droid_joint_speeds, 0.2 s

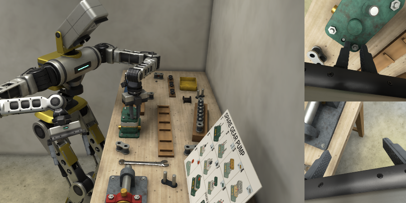R joints 105 90 -101 129 -121 79 69, 415 -409 133, 52 -27 -81, -46 -89 0, 110. L joints 89 15 -83 94 -91 97 -134, 416 3 104, 0 1 -100, 54 84 1, 22. Torso joints 350. Base. Camera 1094 -1014 826, -44 77 -47, 86 51 2

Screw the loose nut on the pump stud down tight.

[0.00, 0.00, 0.00, 0.00, 0.00, 0.00, 0.00, 0.00, -0.02, 0.00, 0.01, -0.01, -0.01, 0.00, 2.17, 0.80, 0.000, 0.000, 0.000, 0.00]
